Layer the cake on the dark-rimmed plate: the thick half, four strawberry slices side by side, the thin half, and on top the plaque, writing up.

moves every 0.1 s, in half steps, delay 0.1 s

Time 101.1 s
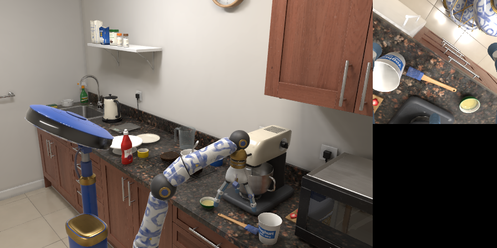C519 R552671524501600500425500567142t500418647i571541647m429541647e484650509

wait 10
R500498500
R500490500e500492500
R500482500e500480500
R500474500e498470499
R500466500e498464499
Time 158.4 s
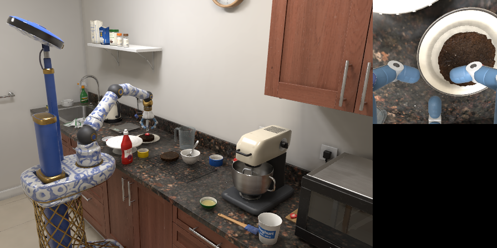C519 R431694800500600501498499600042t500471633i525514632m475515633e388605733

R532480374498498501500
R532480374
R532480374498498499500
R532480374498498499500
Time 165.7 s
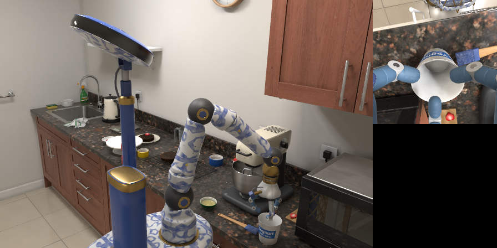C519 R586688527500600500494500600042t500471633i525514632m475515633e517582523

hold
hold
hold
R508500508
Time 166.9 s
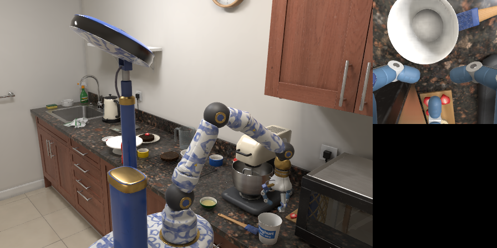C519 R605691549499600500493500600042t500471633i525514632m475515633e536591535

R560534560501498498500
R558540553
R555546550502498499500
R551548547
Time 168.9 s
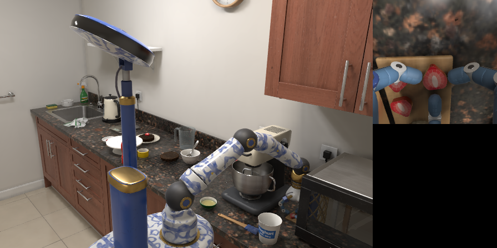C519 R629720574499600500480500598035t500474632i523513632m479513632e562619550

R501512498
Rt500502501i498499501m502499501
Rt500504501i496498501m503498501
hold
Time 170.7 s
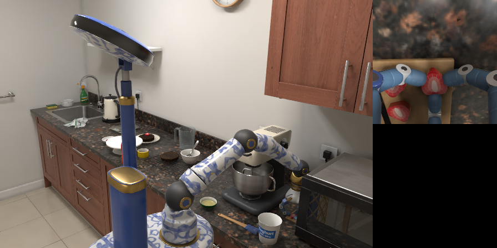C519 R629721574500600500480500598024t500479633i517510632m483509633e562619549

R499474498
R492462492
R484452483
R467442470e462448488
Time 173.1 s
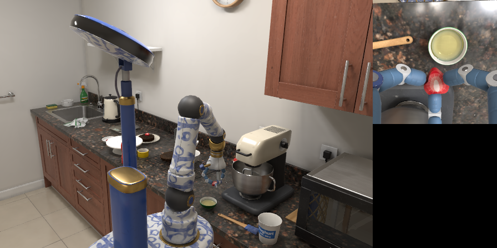C519 R536690599501600499480501598024t500479633i517510633m483509633e510584540

R515502626
R537500624
R550500619504500501500
R558502615
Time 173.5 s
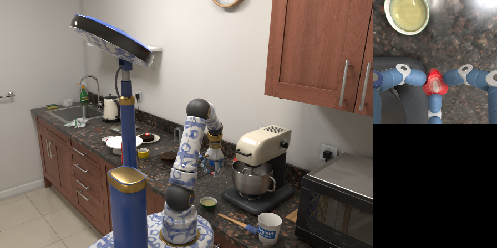C519 R540690626500600499480501598024t500479633i517510633m483509633e518594559

R559502611
R551502601
R541502584
R530502558
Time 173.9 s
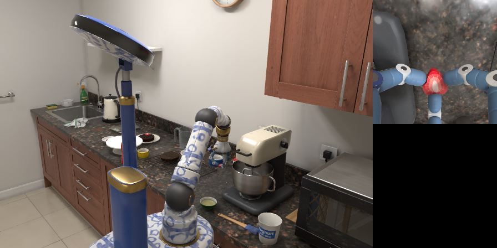C519 R552690648499600499480501598024t500479633i517510633m483509633e526610575

R519502536
R508500517
hold
hold
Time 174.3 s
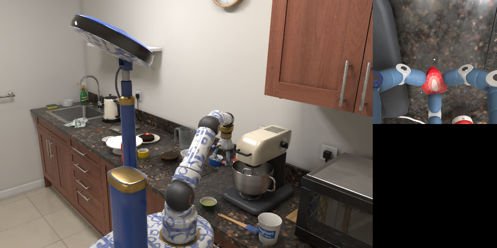C519 R555691654500600500479500598024t500479633i517510633m483509633e527615579

hold
hold
R500500500 B500503500
B500506500
R499500502 B500509500
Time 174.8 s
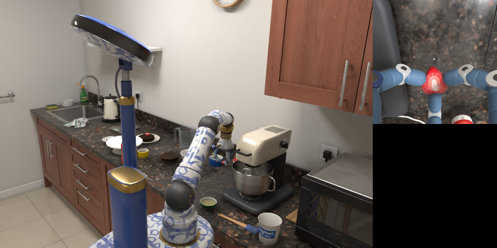C519 R555691655500600500480500598024t500479633i517510633m483509633e527614580

B500511500
B500514500
B500518500
B500521500
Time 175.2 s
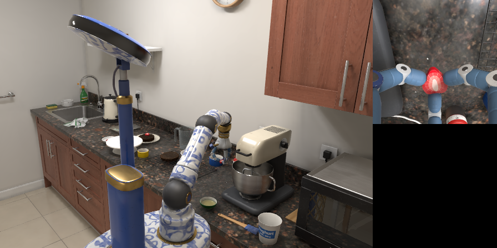C519 R551691659500600500480500598024t500479633i517510633m483509633e523615584

B501523499
B501525499
B500528500
B500531500
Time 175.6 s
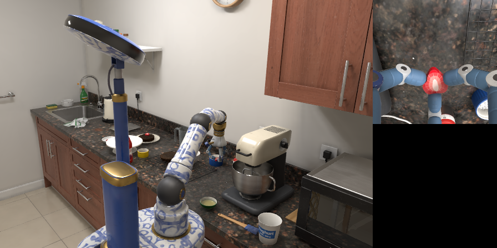C519 R545691667500600500480500598024t500479633i517510633m483509633e515615593

B500534499
B500536499
B500538500
B501539500
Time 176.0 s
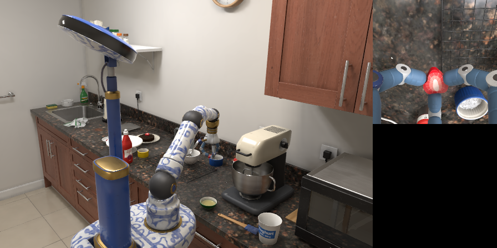C519 R535691678500600500480500598024t500479633i517510633m483509633e505615604

B501542499
B500544499
B500546500
B500547500
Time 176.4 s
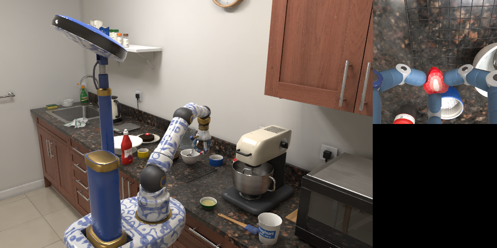C519 R523691692500600500480500598024t500479633i517510633m483509633e493615619

B501548499
B501549499
B501551499
B500552499
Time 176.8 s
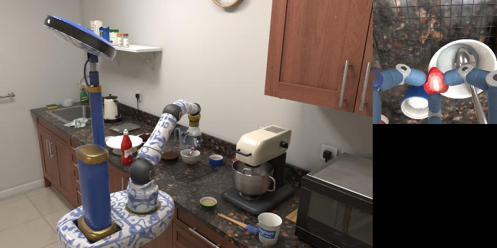C519 R509691708500600500480500598024t500479633i517510633m483509633e479615635

B500553500
B500554500
B501554499
B501554499
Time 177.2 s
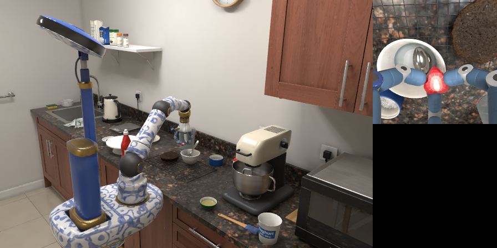C519 R494691726500600500480500598024t500479633i517510633m483509633e464615653

B501555499
B500555499
B500555499
B500554500
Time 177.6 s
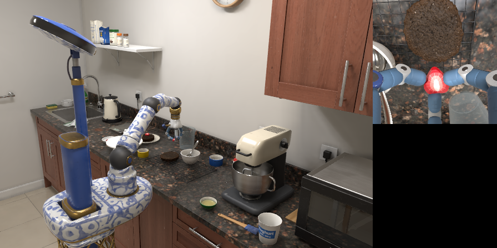C519 R479691744500600500481500598024t500479633i517510633m483509633e448615671

B501554500
B501553499
B501553499
B500552499
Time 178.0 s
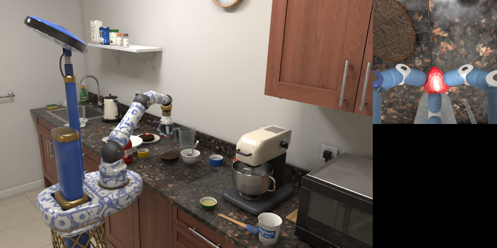C519 R464691762500600500481500598024t500479633i517510633m483509633e433615688

B500550499
B500549500
B501548500
B501546499
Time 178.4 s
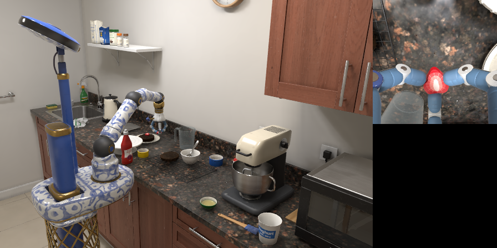C519 R450691778500600500481500598024t500479633i517510633m483509633e419615705

B501545499
B500543500
B500541500
B500539499
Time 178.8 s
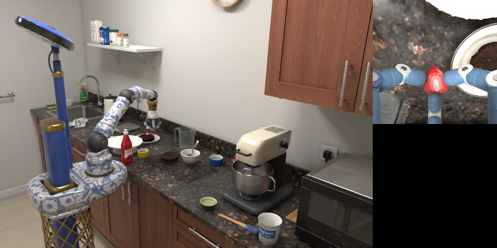C519 R437691793500600500481500598024t500479633i517510633m483509633e407615719

B500537499
B500534500
B501532500
B501529499
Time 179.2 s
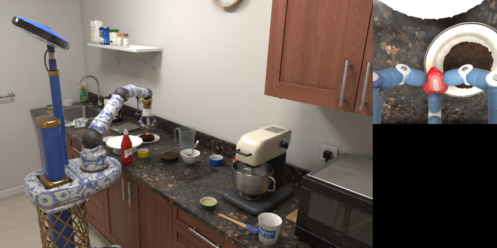C519 R427691805500600500481500598024t500479633i517510633m483509633e397615731

B500527499
B500524500
B500522500
B500519500
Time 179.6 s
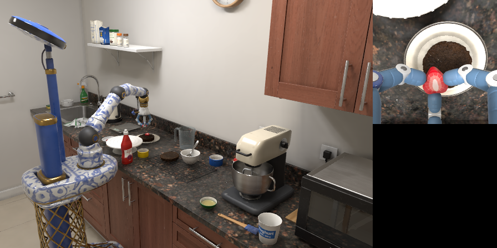C519 R420691813500600500481500598024t500479633i517510633m483509633e390615739

B500516500
B500513500
B500510500
B500507500
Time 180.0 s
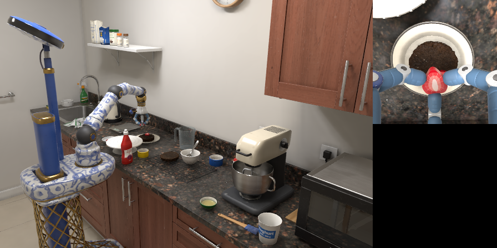C519 R416691818500600500481500598024t500479633i517510633m483509633e387615744

B500504500
hold
hold
R500504500500506500500
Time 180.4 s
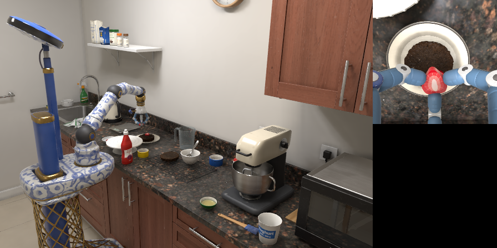C519 R415691819500600500481500598024t500479633i517510633m483509633e386615744

R499510502500512500500
R499522504500522500500
R501530504500534500500
R500536506500542500500
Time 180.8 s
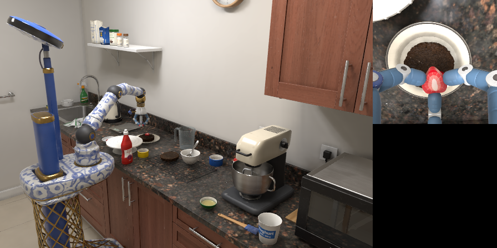C519 R415694820500600500494500600024t500479633i517510633m483509633e386616746

R498538508500544500500
R498540508500546500500
R500540506501546498500
R501538504501542498500
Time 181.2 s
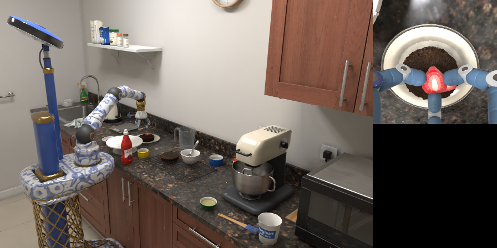C519 R415703822500600500528500596024t500479633i517510633m483509633e385620749

R498532506500534500500
R499530504500522500500
R499530502500510500500
R500526500
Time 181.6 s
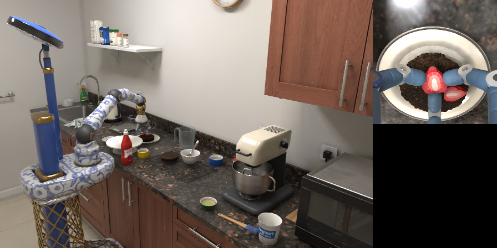C519 R415710823500600500548500588024t500479633i517510633m483509633e384624751

R500522500m502499499
R500514500t500499500i500500499m500500499
Rt500496500i503502499m496502500
Rt500494500i506503500m494504500
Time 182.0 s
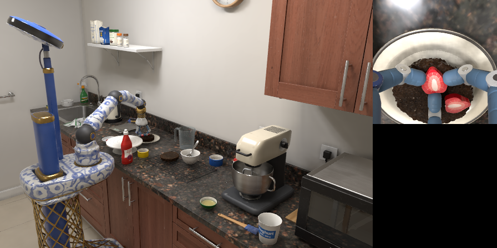C519 R415714823500600500549500587025t500478633i518510633m483510633e385625752

Ri506503500m494504500
Ri504502500
hold
hold
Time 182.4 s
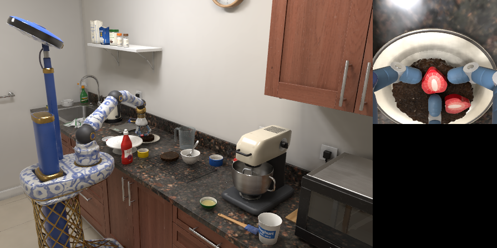C519 R415714823500600500548500587038t500473633i524513633m476514633e385625752

hold
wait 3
R500486500
R501468498
R502448494
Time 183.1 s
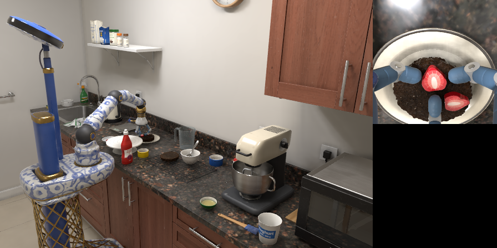C519 R415711823500600500548500587039t500473633i524513633m476514633e384623751

R507436483500498500500
R519430451500496500500
R530436419500494500500
R539452395500492500500
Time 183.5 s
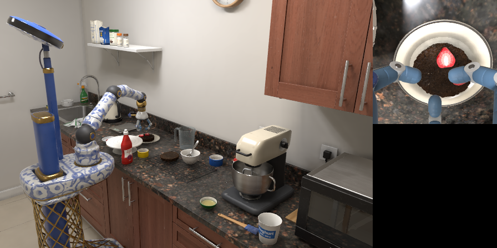C519 R419697813500600501546499589039t500473633i524513633m476514633e384611742

R545468382498490501500
R546478378498490501500
R546482376500492500500
R544482375498492499500
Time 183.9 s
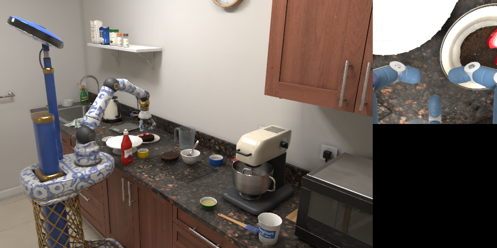C519 R429691787501600501540499592039t500473633i524513633m476514633e385597725

R544482375498492501500
R546484378498492501500
R548484378498492501500
R546484376498492501500
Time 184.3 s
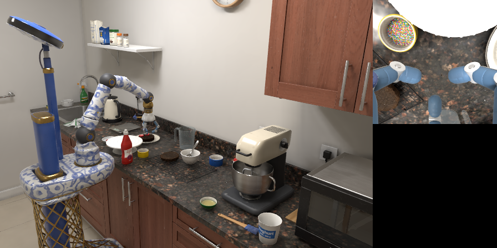C519 R439688760500600501534499594039t500473633i524513633m476514633e385590710

R546484376498492499500
R546484378498492499500
R540484376498492501500
R520488375499494502500
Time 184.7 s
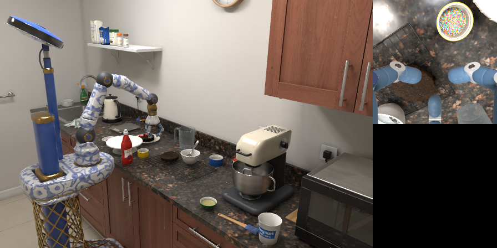C519 R449684733500600500528500596039t500473633i524513633m476514633e383586699

R495494372500494500500
R486502370498492499500
R485508374498492499500
R487514389498494499500
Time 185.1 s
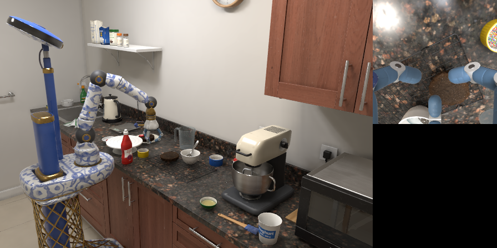C519 R447684705500600501523499597039t500473633i524513633m476514633e377583690

R488518408498494501500
R491516435498496501500
R496514462
R498508483
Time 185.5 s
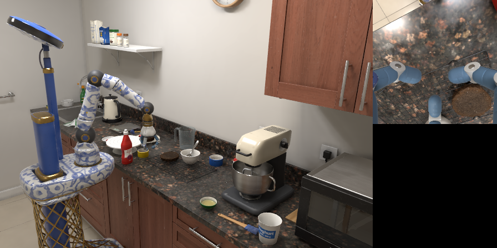C519 R446688690500600500520500598039t500473633i524513633m476514633e376583687

hold
hold
R500498500500498500500
hold
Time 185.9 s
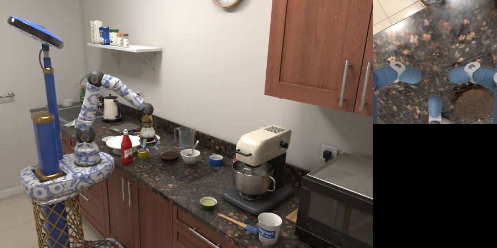C519 R445688689500600500520500598039t500473633i524513633m476514633e376583687

R500500500500500500500
hold
B500498500
B500495500
B500492500
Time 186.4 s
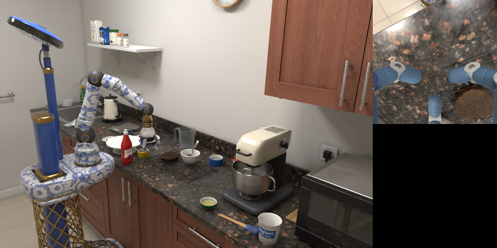C519 R446688688500600500520500598039t500473633i524513633m476514633e377583686

B500488501
B500484501
B500481501
B500478500
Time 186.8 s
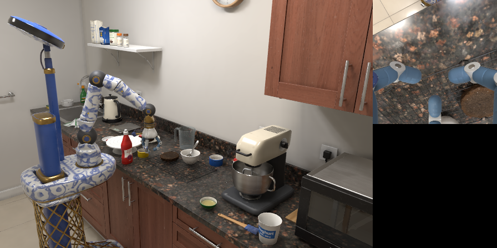C519 R450688683500600500519500598039t500473633i524513633m476514633e381583681

B501474501
B501471501
B500468501
B500465501
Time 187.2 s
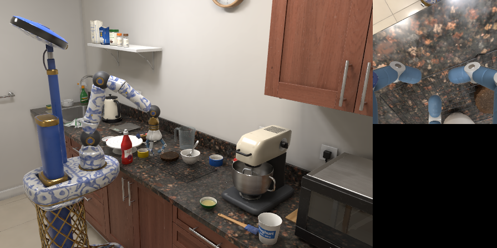C519 R459688675500600500519500598039t500473633i524513633m476514633e389583672

B500463501
B500460501
B501457502
B501454502
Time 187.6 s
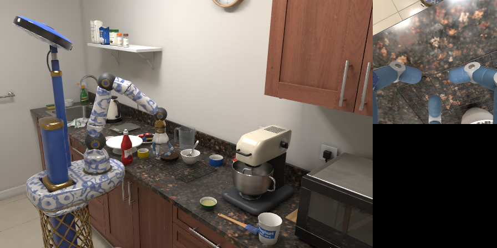C519 R470688662500600500519500598039t500473633i524513633m476514633e401583659

B500452501
B500451501
B501449502
B501447502
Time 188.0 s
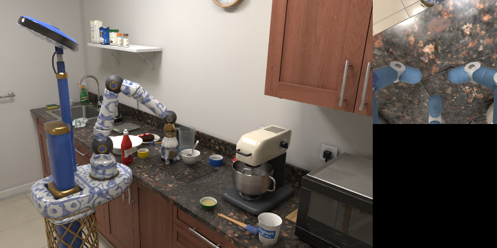C519 R484688646500600500518500598039t500473633i524513633m476514633e415583643

B500445502
B500444502
B501443502
B501442502
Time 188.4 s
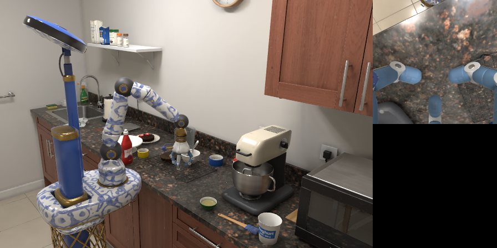C519 R500688629500600500518500598039t500473633i524513633m476514633e431583625

B500442502
B500441502
B501441502
B501441502
